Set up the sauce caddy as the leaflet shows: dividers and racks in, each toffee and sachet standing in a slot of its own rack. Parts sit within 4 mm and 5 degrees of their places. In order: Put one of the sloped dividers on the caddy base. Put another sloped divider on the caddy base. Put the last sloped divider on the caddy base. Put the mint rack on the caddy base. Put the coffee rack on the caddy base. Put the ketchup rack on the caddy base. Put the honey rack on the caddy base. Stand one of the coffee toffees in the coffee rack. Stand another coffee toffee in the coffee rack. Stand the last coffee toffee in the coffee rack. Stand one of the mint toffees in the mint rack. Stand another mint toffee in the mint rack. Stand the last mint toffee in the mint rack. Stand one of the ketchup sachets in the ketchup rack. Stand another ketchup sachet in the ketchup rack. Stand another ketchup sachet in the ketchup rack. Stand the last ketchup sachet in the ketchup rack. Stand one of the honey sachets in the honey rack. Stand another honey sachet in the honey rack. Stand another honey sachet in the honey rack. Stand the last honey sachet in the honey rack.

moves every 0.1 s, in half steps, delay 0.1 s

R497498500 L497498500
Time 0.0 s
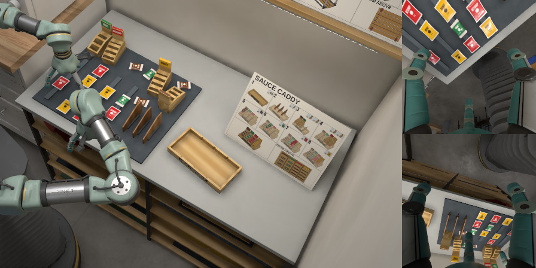C556 R437833455500600500428500570142t500418647i571541647m429541647e467791395 L406835524500600500572500430142t500582647i571459647m429459647e339777544

B502498498
B508492493
B517484485
B525476477
B532469470
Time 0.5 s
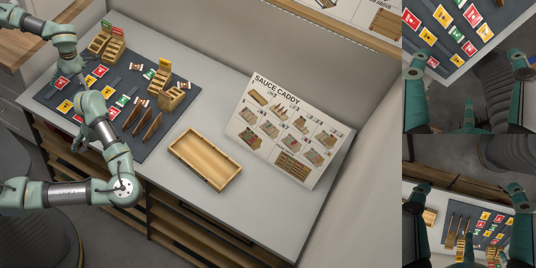C556 R445832452501600500431501572142t500418647i571541647m429541647e474792390 L418834522501600500569499428142t500582647i571459647m429459647e352778544

B538463465
B543458461
B546454457
B548452455
B549451454
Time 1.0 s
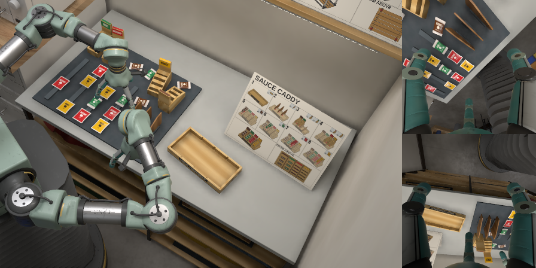C556 R481833434500600500442500581142t500418647i571541647m429541647e500792369 L464835507500600500558500418142t500582647i571459647m429459647e401777539

B548452455
B545454457
B542459461
B537464466
B531470472
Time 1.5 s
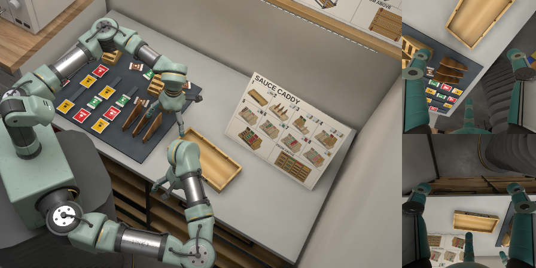C556 R514833410500600500455500589142t500418647i571541647m429541647e522792343 L508835485500600500545500411142t500582647i571459647m429459647e450777527

B523477478
B515486486
B507494493
hold
hold
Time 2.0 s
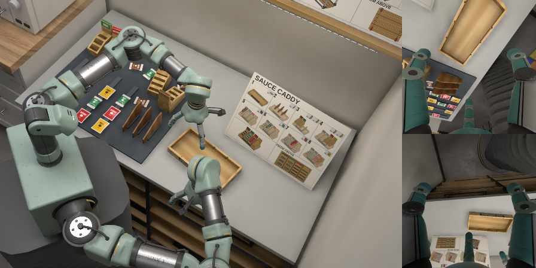C556 R523833402500600500459500591142t500418647i571541647m429541647e529791335 L521835477500600500541500409142t500582647i571459647m429459647e464777522

hold
hold
hold
hold
hold
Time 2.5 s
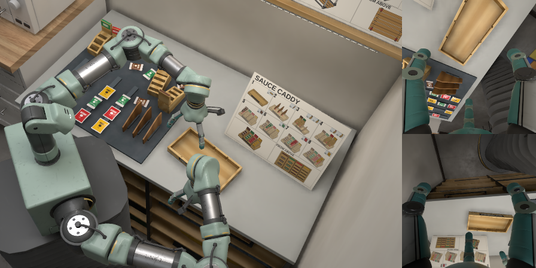C556 R523833402500600500459500591142t500418647i571541647m429541647e528792335 L521835477500600500541500409142t500582647i571459647m429459647e465777521

hold
hold
hold
hold
L483508511500494500500t500497500i497502500m503502500
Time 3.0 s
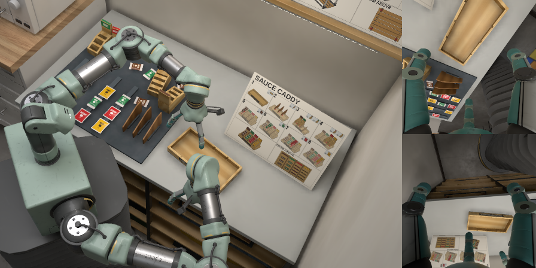C556 R523833403500600500459500591142t500418647i571541647m429541647e528792335 L520835477500600500541500409142t500582647i571459647m429459647e465777521

L464522525500486500500t500488500i490506500m510506500
L434546551500472500500t500488500i490506500m510506500
L408566574500462500500t500490500i490505500m510505500
L389580588500452500500t500493500i490505500m509505500
L381586595500448500500t500494500i490506500m510506500
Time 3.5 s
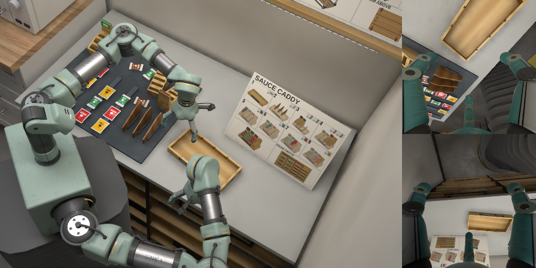C556 R523833403500600500459500591142t500418647i571541647m429541647e528792335 L509844487500600500556500417118t500568647i558466647m442466647e455784533

L377588595500446500500t500495500i491506500m509506500
L378588594500448500500t500494500i491506500m509506500
L391578582500454500500t500493500i490506500m510506500
L409564568500462500500t500492500i490506500m510505500
L439540545500474500500t500492500i490506500m510505500
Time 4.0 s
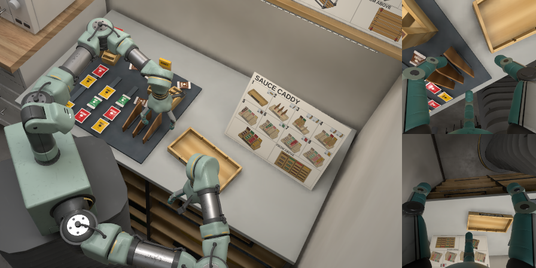C556 R523833403500600500459500591142t500418647i571541647m429541647e528792335 L487860505500600500580500440088t500557647i543475647m457475647e431796548

L466522524t500492500i490506500m510506500
Lt500492500i489506500m510506500
L496502501501498502500t500491500i489506500m511506500
L497498500t500489500i489506500m511506500
Lt500488500i489506500m511506500
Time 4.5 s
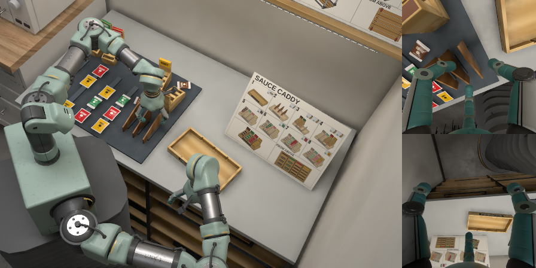C556 R523833403500600500459500591142t500418647i571541647m429541647e528792335 L483863508500600500584500446057t500544647i528484647m472483647e426798549

Lt500487500i495503500m507504500
Lt500487500i495503500m505503500
Lt500487500i496502500m504502500
Lt500497499i494504498m506503498
Lt500491496i485508493m515509493
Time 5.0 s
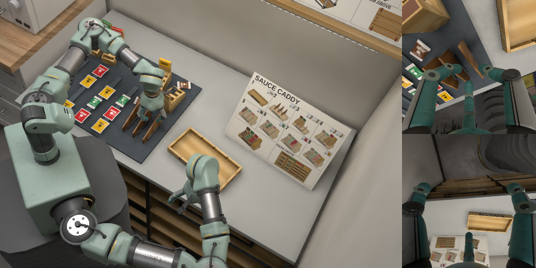C556 R523833403500600500459500591142t500418647i571541647m429541647e528792335 L483863508500600500584500446031t500526647i519489647m481489647e426798549

Lt500497499i497502499m503502499
Lt500490498i492504497m507505497
Lt500488496i490506494m510506494
Lt500502501i504498502m496497502
Lt500506503i510494504m490494504
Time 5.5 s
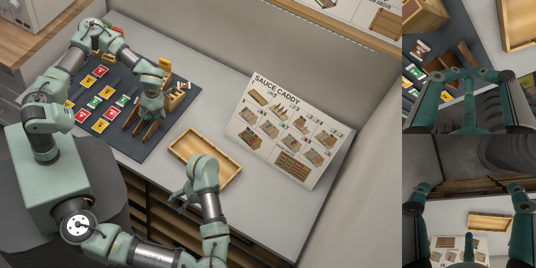C556 R523833403500600500459500591142t500418647i571541647m429541647e528792335 L483863508500600500584500446005t500514643i507496641m493496641e426798549

L498496497
hold
hold
hold
L499508498
L499522498
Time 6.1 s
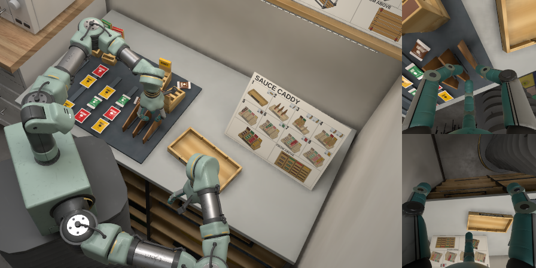C556 R523833403500600500459500591142t500418647i571541647m429541647e528792335 L483863508500600500584500446028t500523647i519489646m481489646e426798549

L500542497
L500556497500498500500t500495499i497502500m503502500
L500558497
L500550497t500495500i496502500m504502500
L500532497t500496500i496502500m504502500
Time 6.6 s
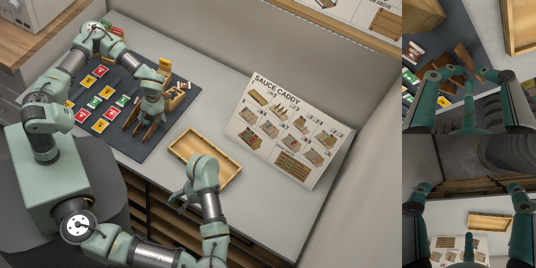C556 R523833403500600500459500591142t500418647i571541647m429541647e528792335 L484872508499600500584500446022t500518646i517490646m483490646e427803549

Lt500496500i496502500m504502500
L499504498t500495500i496502500m504502500
Lt500496500i496503500m504502500
Lt500496500i496503500m504502500
Li496503500m504503500
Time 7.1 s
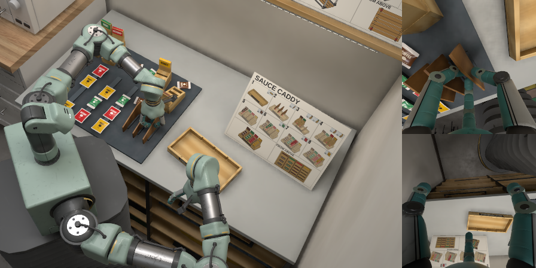C556 R523833403500600500459500591142t500418647i571541647m429541647e528792335 L484875508500600500584500446010t500513647i511493647m488493647e428804548

Lt500501500i496503500m504503500
Li500501500m504503500
Li501500499m505504499
Lt500499499i499501499m501501499
Lt500489495i487507493m510507493
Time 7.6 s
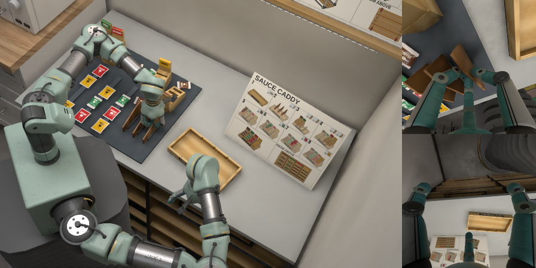C556 R523833403500600500459500591142t500418647i571541647m429541647e528792335 L484875508500600500584500446006t500514647i510494647m493495647e427804548

Lt500481490i477513485m519512485
Lt500476486i473516478m526516478
L499496498
L499490498
L499476498
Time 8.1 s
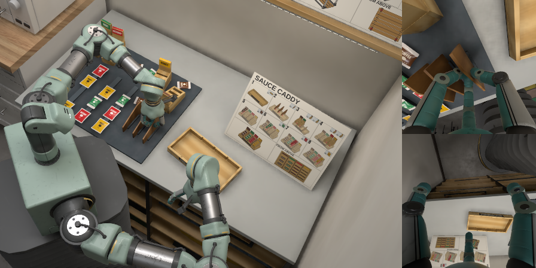C556 R523833403500600500459500591142t500418647i571541647m429541647e528792335 L484875508500600500584500446000t500511646i505496645m495496645e427804548

L499446498
L502418496
L522410486
L545424470498502501500
L580454450498506501500
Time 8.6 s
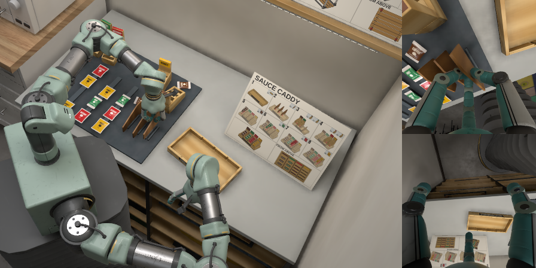C556 R523833403500600500459500591142t500418647i571541647m429541647e528792335 L486863506500600500584500446000t500511646i505496645m495496645e430798548

L608482434498508501500
L625502423500510500500
L633512420502510499500
L633514417502510499500
L633516417500510497500
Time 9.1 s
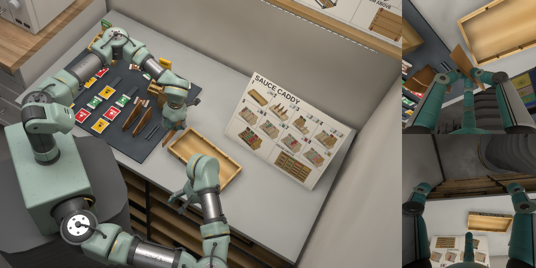C556 R523833403500600500459500591142t500418647i571541647m429541647e528792335 L509862492499600500581501441000t500511646i505496645m495496645e454797535

L635514416500510497500
L636516418500510497500
L636514418500510497500
L633514420500510497500
L617512429500508497500
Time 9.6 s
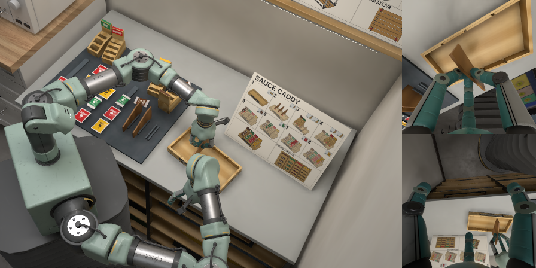C556 R523833403500600500459500591142t500418647i571541647m429541647e528792335 L536865476499600500577501436000t500511646i505496645m495496645e475799511

L596510441500508497500
L562506462
L533502480
hold
L502498499
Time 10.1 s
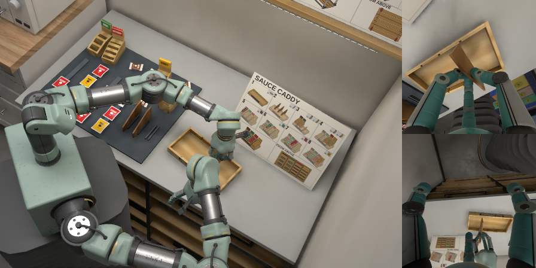C556 R523833402500600500459500591142t500418647i571541647m429541647e528791335 L549867468500600500574500433000t500511646i505496645m495496645e483800494

hold
hold
hold
hold
hold
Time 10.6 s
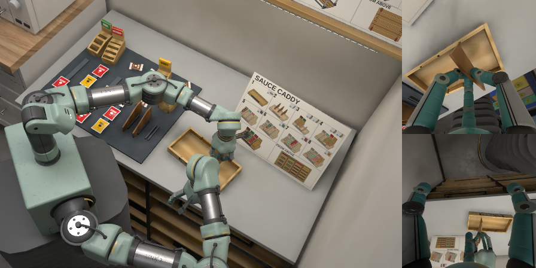C556 R523833403500600500459500591142t500418647i571541647m429541647e528792335 L549867467500600500574500433000t500511646i505496645m495496645e483800493

hold
L495496504
L492496503
hold
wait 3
L498498501
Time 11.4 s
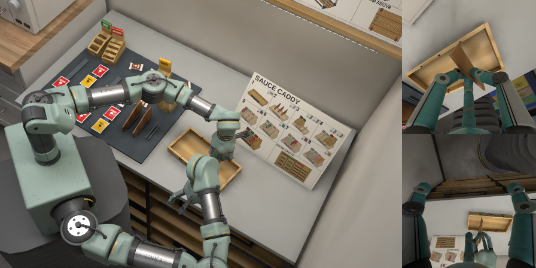C556 R523833403500600500459500591142t500418647i571541647m429541647e528792335 L549867468500600500574500433000t500511646i505496645m495496645e483800494

L498500501499502498500
L499502498498502497500
L499504498
L497504500
L497504500
L496510501
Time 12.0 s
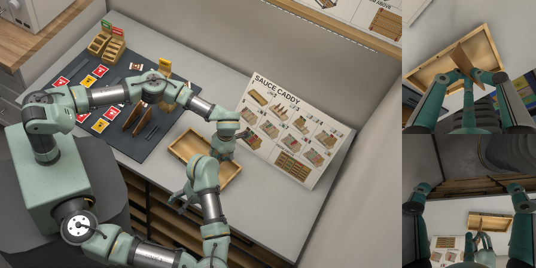C556 R523833403500600500459500591142t500418647i571541647m429541647e528792335 L550868468501600499574498433000t500511646i505496645m495496645e483801494

L496516501
L496522501
L496526501
L496528501
L496528501
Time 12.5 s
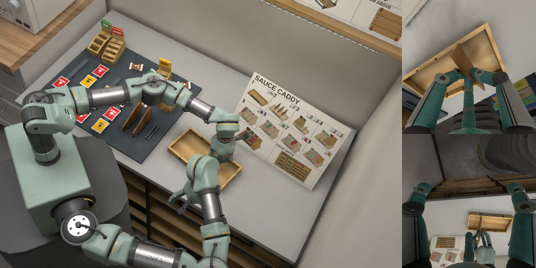C556 R523833403500600500459500591142t500418647i571541647m429541647e528792335 L549871468501600499574498433000t500511646i505496645m495496645e483803494

L496520501
hold
hold
hold
L494498502t500484490i481512485m520512484
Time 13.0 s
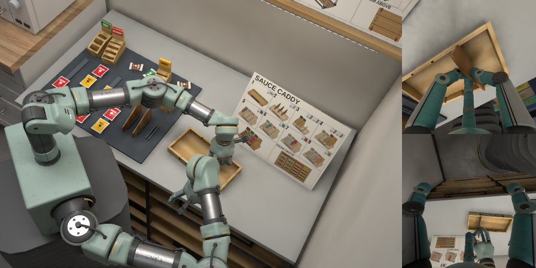C556 R523833402500600500459500591142t500418647i571541647m429541647e528792335 L549875468501600499574498433000t500511646i505496645m495496645e483806493

L492496503t500494497i493504496m507504496
Lt500501500i501500500m499500500
L494492502t500502500i502499500m498499500
L494472502t500503500i503499500m497499500
L494448502t500499499i499500499m501500499
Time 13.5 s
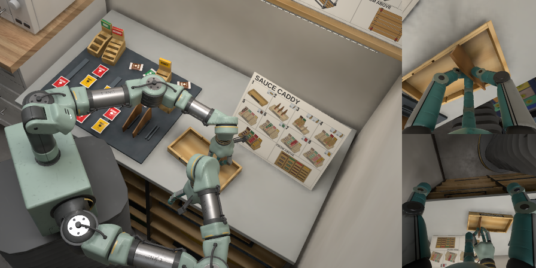C556 R523833403500600500459500591142t500418647i571541647m429541647e528792335 L549875468501600499574498433006t500515646i507495645m492495646e483805494

L482432509t500503500i504498500m496498500e493468523
L463432521t500508500i510495501m490495500
L426450542500496500500t500508500i511495501
L392470563500494500500t500504500m492496501
L364486580500490500500t500501500
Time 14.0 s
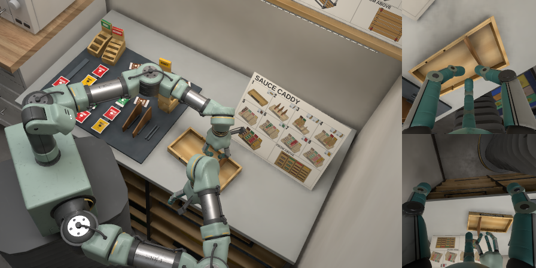C556 R523833402500600500459500591142t500418647i571541647m429541647e528792335 L541864473502600499575498434025t500522646i517490646m483490646e477799507

L349494589500490500500
L343496591498490501500
L340496591500490503500
L340498591500490503500
L340498591500490503500
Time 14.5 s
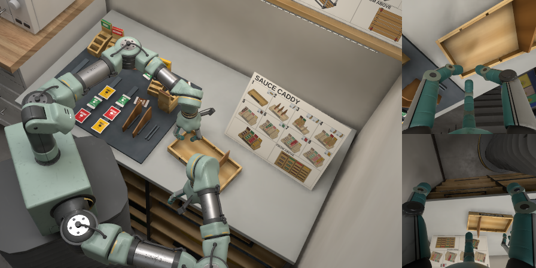C556 R523833403500600500459500591142t500418647i571541647m429541647e528792335 L512864491502600499579498439027t500522646i518489646m482489647e455798534

L340498591500490503500
L342498590500490503500
L346498589500490503500
L356498581500490503500
L388498564501492502500
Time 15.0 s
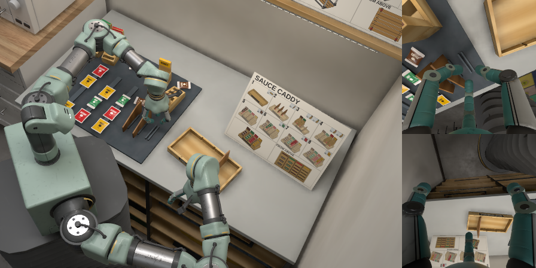C556 R523833403500600500459500591142t500418647i571541647m429541647e528792335 L483864509502600499583498444027t500522646i518489646m482489647e424798550

L422498543
L457498523
hold
hold
hold
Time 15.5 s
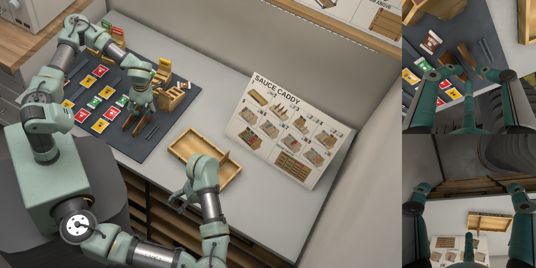C556 R523833403500600500459500591142t500418647i571541647m429541647e528792335 L473864515501600500584499446027t500522646i518489646m482489647e413797553

hold
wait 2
L500496497
L501498494
hold
hold
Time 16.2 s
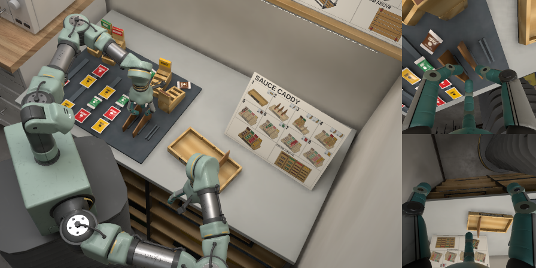C556 R523833403500600500459500591142t500418647i571541647m429541647e528792335 L473864515501600500584499446027t500522646i518489646m482489647e413797553

hold
L499496498
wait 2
L499508498
L499522498500498503500t500496500i497502500m503502500
L499544498m504502500
L499556498t500496500i497502500m504502500
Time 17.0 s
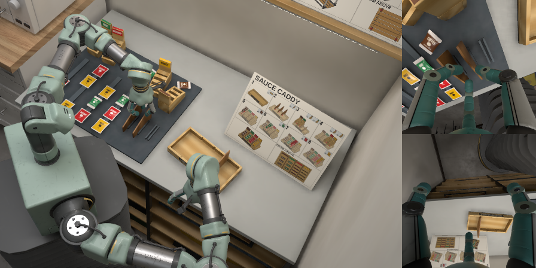C556 R523833403500600500459500591142t500418647i571541647m429541647e528792335 L473866515500600500584500446024t500520646i517490646m483490647e414799552

L499556498t500496500i496502500m504503500
L499546498t500496500m504503500
L498528497t500496500i496502500m504503500
L498514497t500496500i496502500m505502500
L499504498t500496500i496502500m505502500
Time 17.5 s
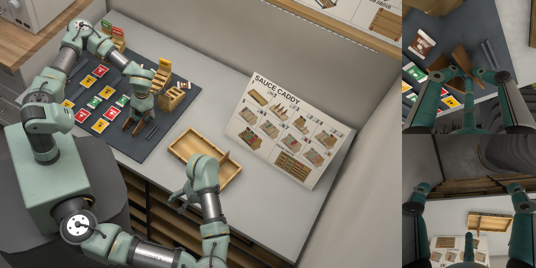C556 R523833403500600500459500591142t500418647i571541647m429541647e528792335 L473875515499600500585500447012t500514646i513493646m488494647e415803552

Lt500498500i496502500m505503500
Lt500501500i496503500m505504499
Li501500500m505504499
Lt500490496i491506494m511507493
Lt500481490i481511485m520512484
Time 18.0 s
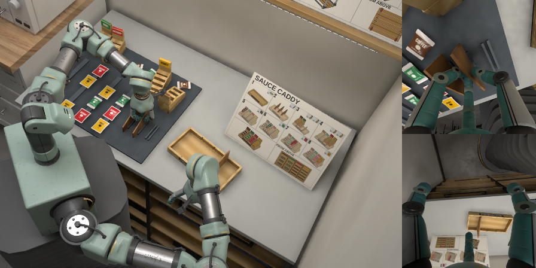C556 R523833403500600500459500591142t500418647i571541647m429541647e528792335 L473875515500600500585500447005t500514647i509495647m494496647e415803552

Lt500475485i474515478m526516476
L499496498t500477486
L499488498i475515480m524516478
L499474498
L499444498
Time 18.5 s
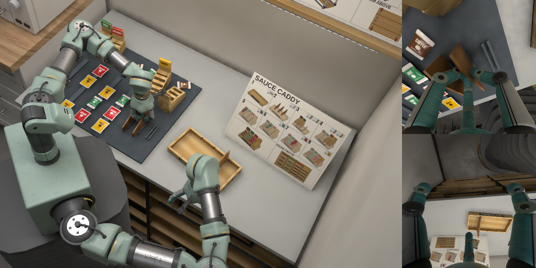C556 R523833403500600500459500591142t500418647i571541647m429541647e528792335 L473875515500600500585500447000t500511646i506496644m496496645e415803552

L503416498
L522408486501502502500
L546420472501504502500
L580452453501506502500
L610482440500508500500
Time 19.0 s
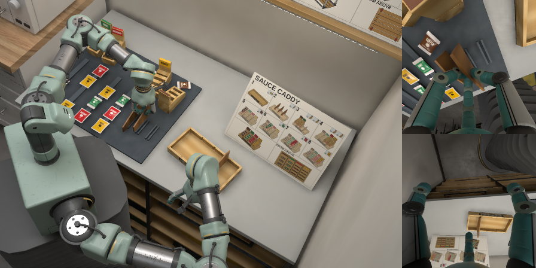C556 R523833403500600500459500591142t500418647i571541647m429541647e528792335 L477861512499600500584500446000t500511646i506496644m496496645e421796551

L627504429500510500500
L636514425500510500500
L637516422500510500500
L637518422499510498500
L637518422499510498500
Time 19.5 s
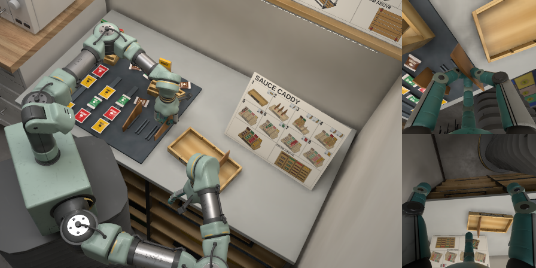C556 R523833403500600500459500591142t500418647i571541647m429541647e528792335 L502862499498600500581501441000t500511646i506496644m496496645e448797538

L638518424500510497500
L638516424500510497500
L632516426500510497500
L611512437500508497500
L583510454500506497500
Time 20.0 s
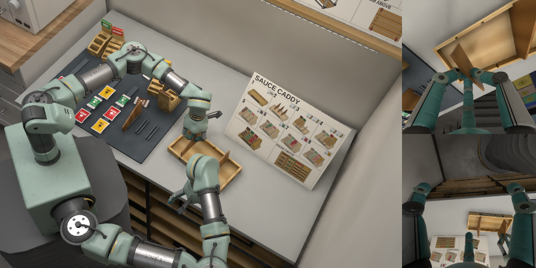C556 R523833403500600500459500591142t500418647i571541647m429541647e528792335 L529866484498600500576501435000t500511646i506496644m496496645e470799517

L549504472
hold
hold
hold
hold
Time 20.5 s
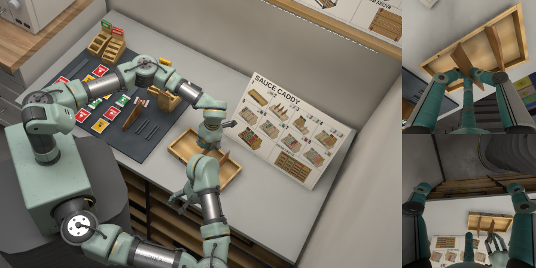C556 R523833403500600500459500591142t500418647i571541647m429541647e528792335 L537867479499600500575500434000t500511646i506496644m496496645e475800511

hold
hold
hold
L497498502
L495498504
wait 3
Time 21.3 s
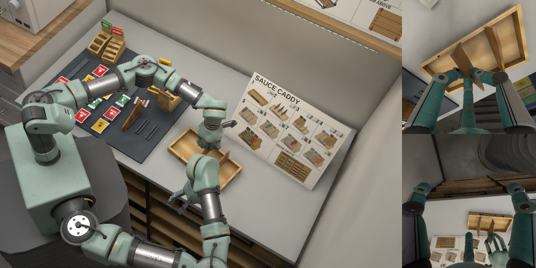C556 R523833403500600500459500591142t500418647i571541647m429541647e528792335 L537867479500600500575500434000t500511646i506496644m496496645e475800511

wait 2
L497498500499500498500
L496500498498500497500
L498502497
L496502498498500497500
L496504498
L497510500
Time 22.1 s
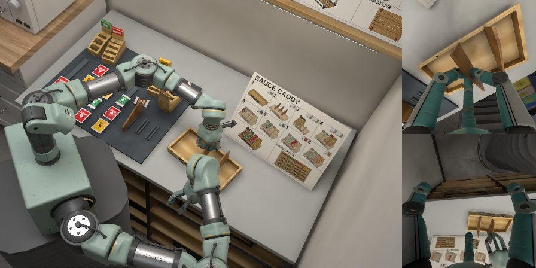C556 R523833403500600500459500591142t500418647i571541647m429541647e528792335 L537868478501600499575498434000t500511646i506496644m496496645e474801512

L497516500
L497522500
L496526501
L496528501
L497528502
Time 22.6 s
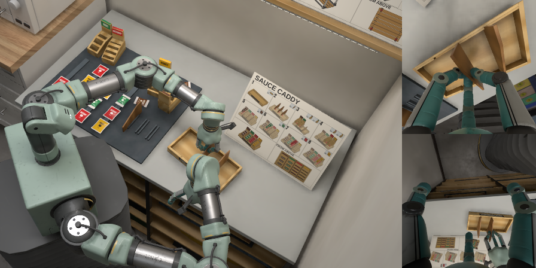C556 R523833403500600500459500591142t500418647i571541647m429541647e528792335 L537872478501600498575498434000t500511646i506496644m496496645e474804512

L497522502i476514481
L497520502
hold
hold
hold
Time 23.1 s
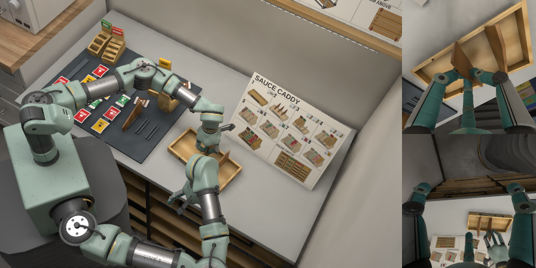C556 R523833402500600500459500591142t500418647i571541647m429541647e528792335 L537873478502600498575497434000t500510646i506495644m496496645e474804511

hold
L497508502
L497496502
L497478502
L497462502e498486501
L496456501
L494462499
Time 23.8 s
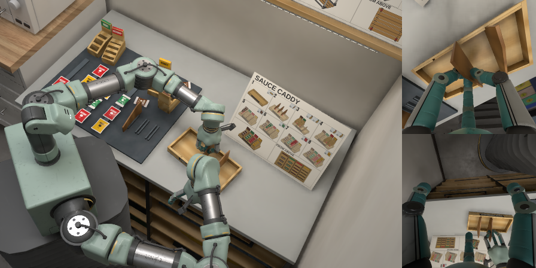C556 R523833403500600500459500591142t500418647i571541647m429541647e528791335 L538871478501600498575498434000t500510646i506495644m496496645e474802512

L494478499
hold
hold
hold
hold
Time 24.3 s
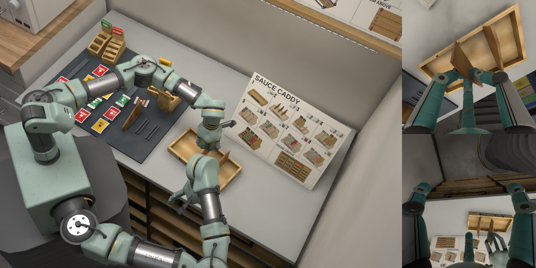C556 R523833403500600500459500591142t500418647i571541647m429541647e528791335 L537867478501600498575498434000t500510646i506495644m496496645e474801512

hold
L498500501495500504500
L500502503489500509500
L500504503481498515500
L501504502478498517500
